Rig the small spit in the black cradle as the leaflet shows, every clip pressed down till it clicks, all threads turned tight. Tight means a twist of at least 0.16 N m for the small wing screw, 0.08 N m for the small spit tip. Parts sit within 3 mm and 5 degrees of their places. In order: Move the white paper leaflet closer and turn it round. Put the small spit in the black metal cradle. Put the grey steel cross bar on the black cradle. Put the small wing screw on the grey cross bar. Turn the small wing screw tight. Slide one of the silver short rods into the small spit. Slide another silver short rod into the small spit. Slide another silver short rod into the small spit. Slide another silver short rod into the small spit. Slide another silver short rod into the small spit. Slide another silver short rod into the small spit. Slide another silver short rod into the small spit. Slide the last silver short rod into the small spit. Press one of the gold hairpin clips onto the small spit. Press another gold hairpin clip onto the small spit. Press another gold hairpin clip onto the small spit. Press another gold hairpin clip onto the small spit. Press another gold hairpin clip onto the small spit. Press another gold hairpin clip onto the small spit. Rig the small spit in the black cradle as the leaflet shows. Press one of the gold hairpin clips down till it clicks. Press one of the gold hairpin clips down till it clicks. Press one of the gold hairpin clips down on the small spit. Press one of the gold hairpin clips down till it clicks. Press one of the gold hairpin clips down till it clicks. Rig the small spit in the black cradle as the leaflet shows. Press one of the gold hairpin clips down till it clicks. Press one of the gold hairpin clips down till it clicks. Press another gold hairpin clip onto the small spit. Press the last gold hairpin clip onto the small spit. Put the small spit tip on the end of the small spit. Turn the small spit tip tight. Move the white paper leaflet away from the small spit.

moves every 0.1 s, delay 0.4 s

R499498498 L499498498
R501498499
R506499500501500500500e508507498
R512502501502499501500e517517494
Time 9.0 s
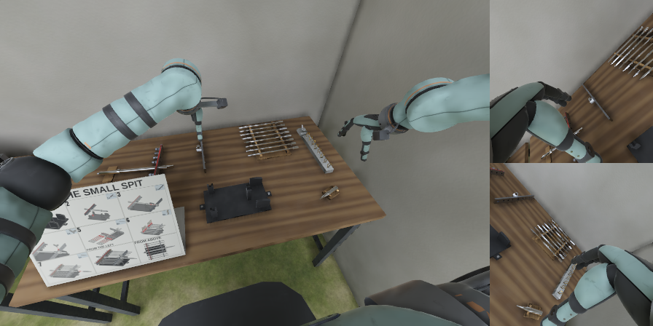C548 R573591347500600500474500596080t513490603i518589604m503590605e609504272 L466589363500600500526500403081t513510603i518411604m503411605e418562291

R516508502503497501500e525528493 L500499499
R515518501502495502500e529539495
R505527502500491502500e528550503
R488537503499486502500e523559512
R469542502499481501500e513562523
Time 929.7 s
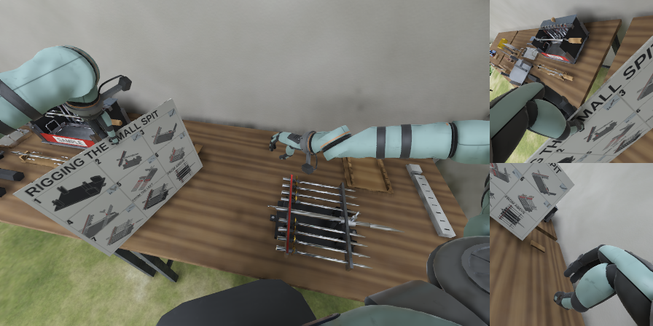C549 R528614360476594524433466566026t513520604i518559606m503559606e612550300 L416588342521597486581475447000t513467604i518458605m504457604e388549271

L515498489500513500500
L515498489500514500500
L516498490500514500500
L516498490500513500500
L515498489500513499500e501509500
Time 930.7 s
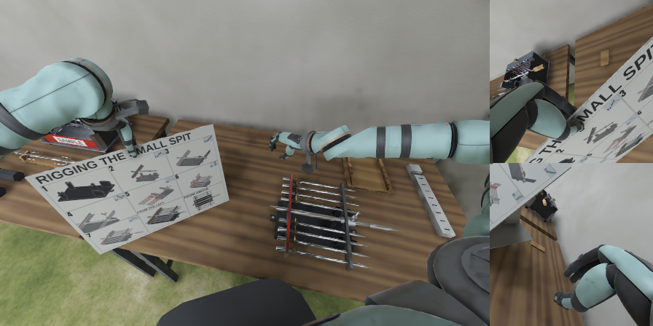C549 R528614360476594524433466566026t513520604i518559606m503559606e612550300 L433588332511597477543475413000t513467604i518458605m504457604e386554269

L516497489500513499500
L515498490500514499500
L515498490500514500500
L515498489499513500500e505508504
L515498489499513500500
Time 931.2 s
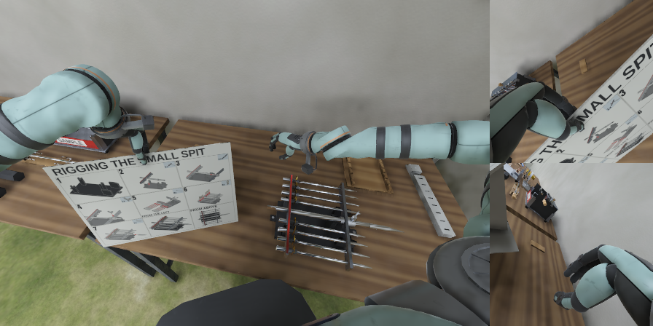C549 R528615360476594524433466566026t513520604i518559606m503559606e612550300 L441588326504597475519475405000t513467604i518458605m504457604e387556270

L513498490500512500500
L511498491500510500500
L508498493500507500500
L505498496500504499500
L502498497500502499500
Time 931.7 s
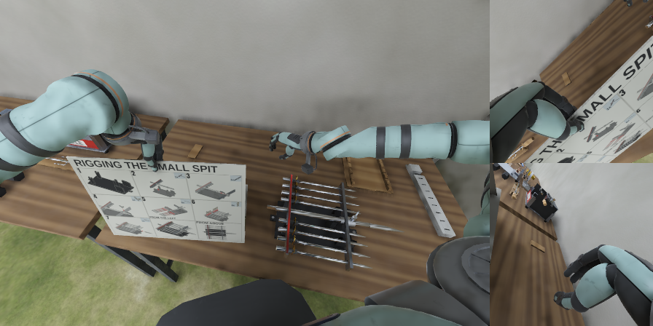C549 R528614360476594524433466566026t513520604i518559606m503559606e612550300 L450588321498597474494474404000t513467604i518458605m504457604e389560271

L500498498
hold
hold
L499500498
L499503498
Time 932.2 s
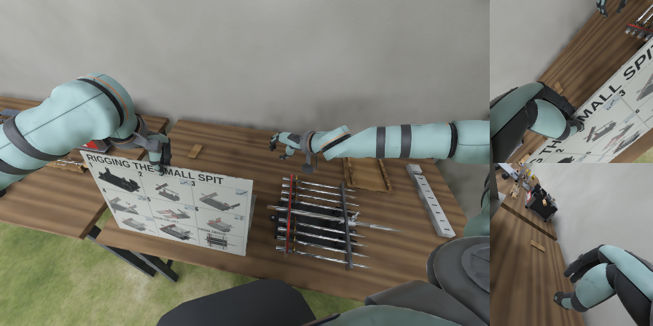C549 R527614360476594524433466566026t513520604i518559606m503559606e612550300 L454588319495597475482474405000t513467604i518458605m504457604e390561272

L499508497500499500500
L498513496
L498516496500499500500t504476489i498515492
L499516498
L500513503e504515499
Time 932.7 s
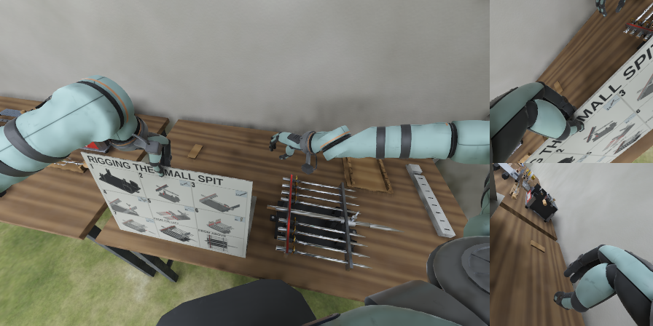C549 R527614360476594524433466566026t513520604i518559606m503559606e612550300 L454589319495597475482474405000t513467604i518458605m504457604e389562272

L501510507e507514502
L502508510
L502506514
L503505515
L503505514
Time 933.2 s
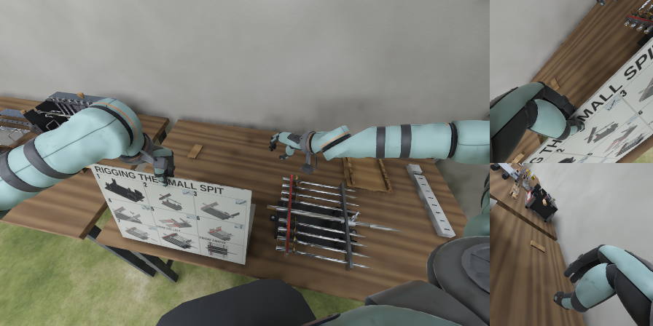C549 R528614360476594524433466566026t513520604i518559606m503559606e612550301 L453598319495597475484474405000t513467604i519458605m504457604e390569270

L502506513
L502507513
L502507512
L502507511
L501506509
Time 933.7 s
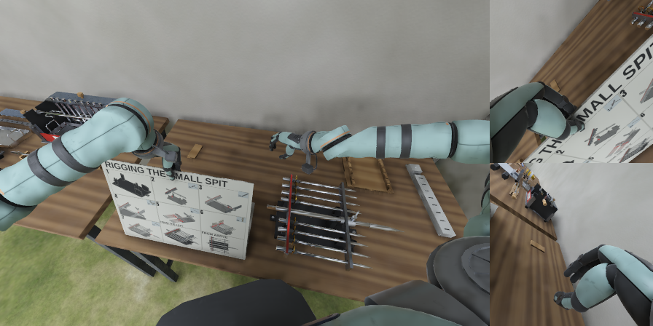C549 R527614360476594524433466566026t513520604i518559606m503559606e612550300 L455602327495596474484474405000t513467604i519458605m504457604e394572273

L501505507
L501504504
L500503501t502482492i498511494m500506496
L499502499t501494498i499504499m500502499
Lt500501500i499500500m500499500
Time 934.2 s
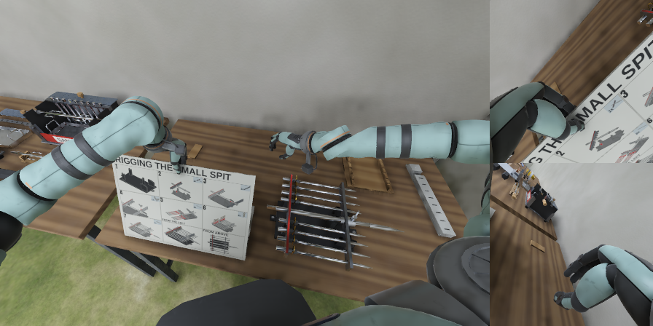C549 R527614360476594524433466566026t513520604i518559606m503559606e612550300 L456606334495596474484474405000t514467604i519457605m504457604e399575276

Lt500501500i499499500
Lt500502500i499499499m500499500
Lt500502500i500498500m500498500
Lt500505500i500493500m500494500
Lt499512499i499487500m500488500
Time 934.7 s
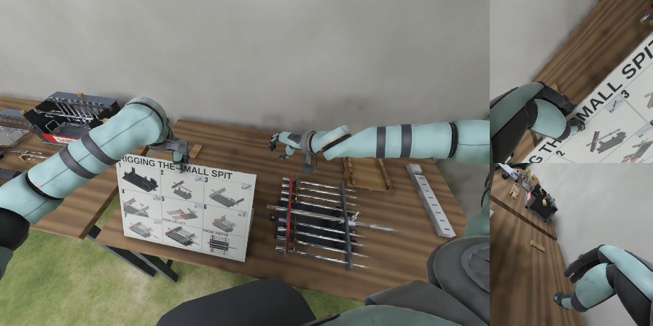C549 R527614360476594524433466566026t513520604i518559606m503559606e612550300 L457607336495597474484474405000t514468604i520456605m504455605e400576276

L500498499t499513500i499485500m500486500
Lt499510500
Lt500505500
Li499498500
hold
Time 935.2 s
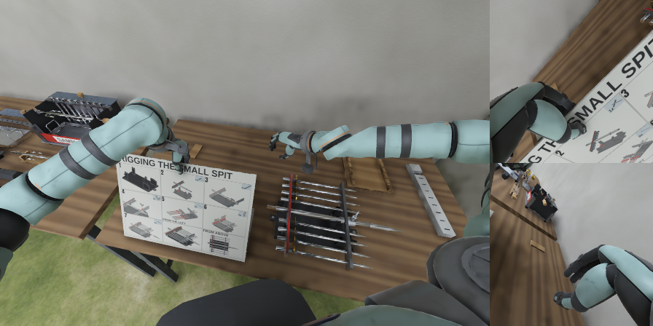C549 R527614360476594524433466566026t513520604i518559606m503559606e612550300 L457608336495597475484474405012t513474604i519450605m504449605e401576276

L499495499
L500490500
L500485502
L500482503
L500484502e504493505
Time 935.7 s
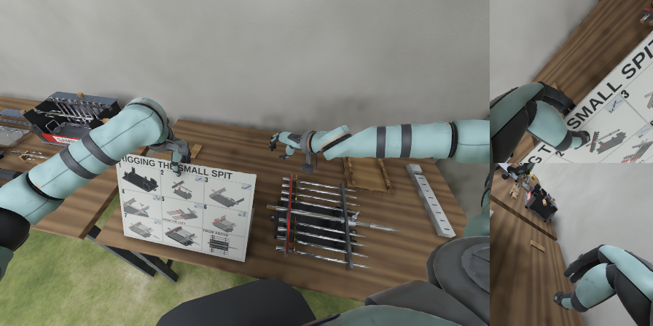C549 R527614360476594524433466566026t513520604i518559606m503559606e612550300 L457608336495597475484474405032t513483604i518439605m504439605e401576276

L500489501
L500494500
L499497499
hold
hold
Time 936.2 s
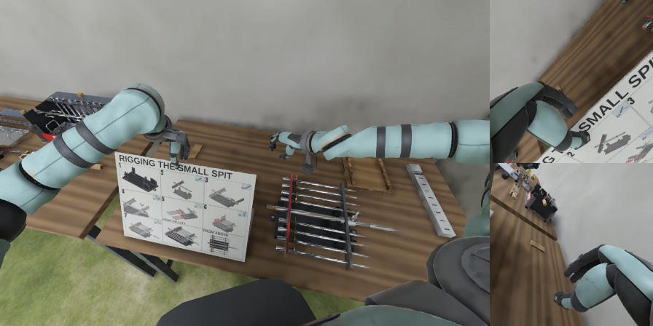C549 R527614360476594524433466566026t513520604i518559606m503559606e612550300 L457601338495597475484474405032t513483604i518439605m504439605e401572278

L501495493t500503500i500497500m500496500
L504491487t500509500i500491500m500491500
L507486479
L509483474
L507486478
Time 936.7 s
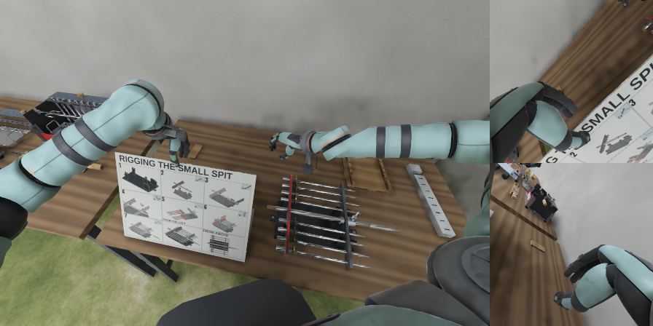C549 R527614360476594524433466566026t513520604i518559606m503559606e612550300 L457600338495597474484474405032t513483604i518439605m504439605e402571279

L505490485
L502494491
hold
hold
R501494500t500497501i500503500m500502500 L497493496
